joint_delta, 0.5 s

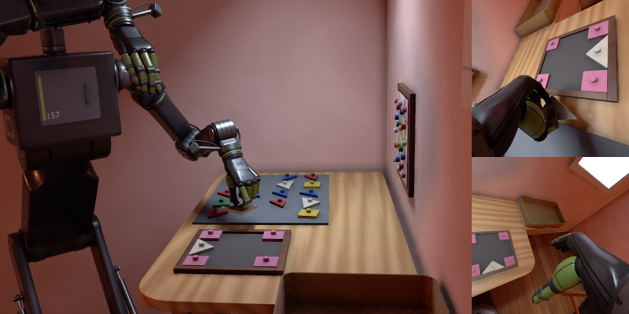R joints 117 6 -82 97 -99 98 -91, 420 76 1197, 0 0 -100, 100 0 0, 96, tips 15 -12 123, 21 106 124, 4 106 125, -13 107 122, -28 104 102. L joints -14 37 11 124 36 -74 8, 377 343 836, -2 1 -100, -100 9 2, 3, tips 18 -33 107, 18 -58 108, 7 -44 64, -10 -43 57, -22 -42 52. Torso joints 440. Base. Camera 1556 -438 1311, -81 54 -23, 56 83 -6

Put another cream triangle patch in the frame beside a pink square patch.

R501500501501501501502500 L673504350359562538378498t500496498i501506497m500500500r500500500l500500499 B500500500
